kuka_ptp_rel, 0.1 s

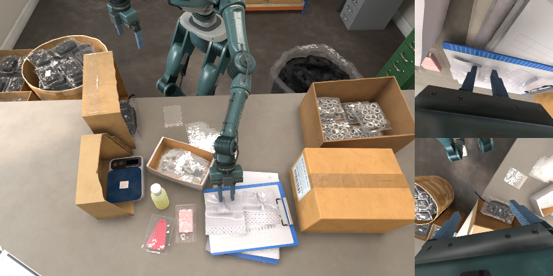R joints 103 5 -86 86 -77 96 -98, 413 57 317, 0 0 -100, 0 100 0, 110. L joints 54 49 -49 28 51 -45 31, 559 683 41, 37 42 -83, -75 66 0, 32. Torso joints 388. Camera 835 827 928, -40 -35 -85, -67 74 1

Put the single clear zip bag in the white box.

; hold
